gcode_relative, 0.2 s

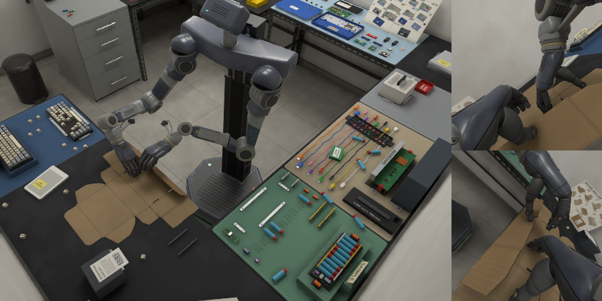R 499 -229 798, 6 -4 -100, 20 98 -3, 96, tips 15 -12 123, 21 106 124, 4 107 125, -13 107 122, -28 104 102. L 486 -130 854, 49 -15 -86, -82 25 -51, 38, tips 14 -19 125, 21 -72 125, 4 -73 125, -12 -73 122, -28 -75 109. Base. Camera 1137 667 2075, -57 -34 -75, -54 84 3

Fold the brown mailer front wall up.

T1 G91 G1 X0.3 Y-0.1 Z-0.2
T1 M100 (middle) 0.6 -1.3 -0.1
T2 G91 G1 X3.9 Y-0.6 Z-2.3 A0.0 B0.3 C1.0 S19.8
T2 M100 (thumb) -0.1 -1.6 -0.6
